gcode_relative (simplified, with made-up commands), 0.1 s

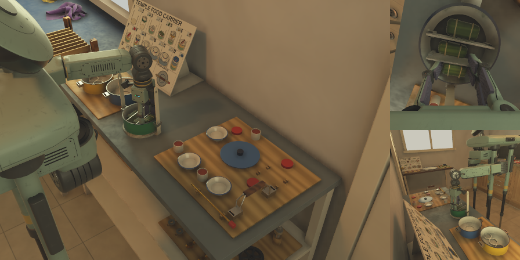R 598 290 836, 0 0 -100, 86 51 0, 55. Base. Camera 36 -776 1742, 46 63 -63, 80 -59 0

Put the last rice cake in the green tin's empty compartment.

G91 G1 X-0.1 Y0.0 Z-6.0 A0.0 B0.0 C0.0 S54.5
